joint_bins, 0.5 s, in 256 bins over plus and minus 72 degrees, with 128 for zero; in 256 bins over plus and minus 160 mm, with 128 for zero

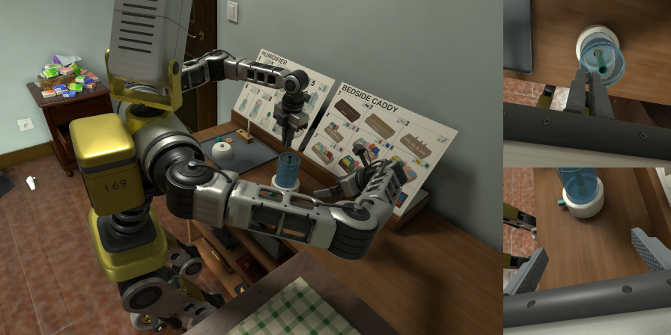R joints 85 46 -95 73 -44 71 95, 507 -165 148, -12 72 -69, 99 16 0, 110. L joints 95 17 -88 83 94 -94 74, 474 34 197, 0 0 -100, 14 -99 0, 7. Torso joints 384. Base. Camera -99 -660 759, 43 67 -60, 87 -50 6

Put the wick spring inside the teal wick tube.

128 128 128 128 128 128 128 254 126 121 127 123 126 130 129 16 128 128 128 128
